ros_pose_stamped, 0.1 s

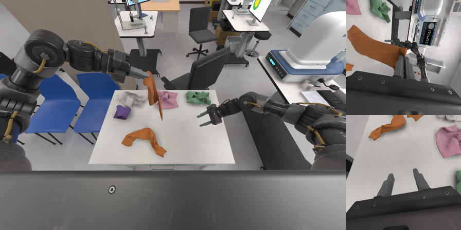R 482 -178 908, -3 72 -69, 96 21 17, 50. L 510 112 1238, 13 -87 -48, -10 -49 86, 3. Base. Camera 119 0 1553, 53 0 -85, 0 -100 0
right_pose: {position: {x: 0.4821, y: -0.1778, z: 0.9084}, orientation: {x: -0.553, y: -0.736, z: -0.302, w: 0.247}}
right_gripper: {position: 0.0504}
left_pose: {position: {x: 0.5096, y: 0.1123, z: 1.2378}, orientation: {x: 0.860, y: -0.010, z: 0.083, w: 0.504}}
left_gripper: {position: 0.0033}
base: {forward: 0.0000, left: 0.0000, turn_left: 0.000}

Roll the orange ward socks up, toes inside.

left_pose: {position: {x: 0.5095, y: 0.1123, z: 1.2379}, orientation: {x: 0.859, y: -0.010, z: 0.083, w: 0.505}}
left_gripper: {position: 0.0023}
base: {forward: 0.0001, left: 0.0000, turn_left: 0.000}
